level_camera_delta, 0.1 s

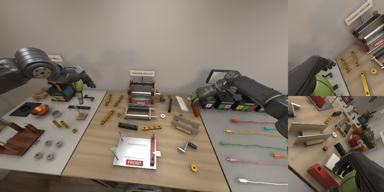R 355 472 448, 1 99 16, -100 2 -2, 33, tips 15 23 124, 21 70 125, 4 71 125, -12 71 121, -27 73 109. L -273 315 367, 0 100 0, -9 0 -100, 96, tips 15 12 123, 21 -106 124, 4 -106 125, -13 -107 122, -28 -104 102. Base. Camera 549, 0 67 74, 100 0 0

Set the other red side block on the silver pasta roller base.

R500516500500500500494t500506500i500495500m500495500r500495500l500495500 L500500500 B500500500
